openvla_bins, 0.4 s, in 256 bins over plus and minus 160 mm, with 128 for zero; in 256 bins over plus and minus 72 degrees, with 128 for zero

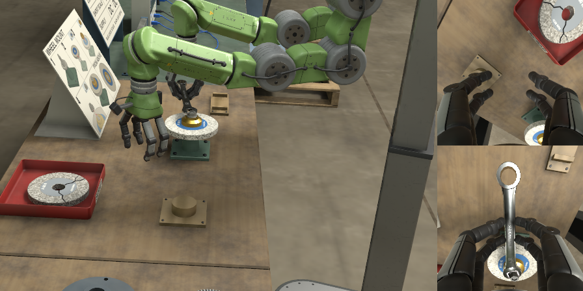R -101 -154 1985, -5 89 45, 99 -2 16, 13, tips 18 -14 145, 18 14 145, -18 14 145, -18 -15 145. L -180 5 1607, -5 89 46, -66 -38 65, 61, tips 19 39 146, 18 -39 146, -18 -39 146, -18 39 146. Base. Camera 895, 6 -89 -45

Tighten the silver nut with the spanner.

131 132 121 128 128 128 0 128 128 128 128 128 128 128 128 128 128 128 128 128 128 128 128 128 128 125 128 128 128 128 128 128 128 128 128 128 128 128 128 128 128
